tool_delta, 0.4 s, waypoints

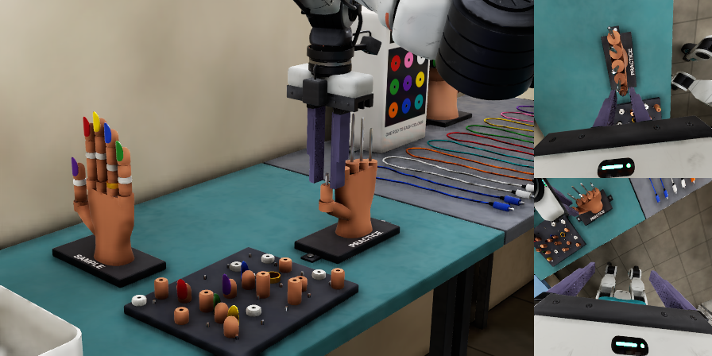R 342 204 1144, 0 100 0, 98 0 19, 128. L 93 426 1250, 0 100 0, 74 0 -67, 30. Camera 553, 0 32 95, 100 0 0

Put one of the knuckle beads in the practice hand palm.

R500500500 L461512474500500503500
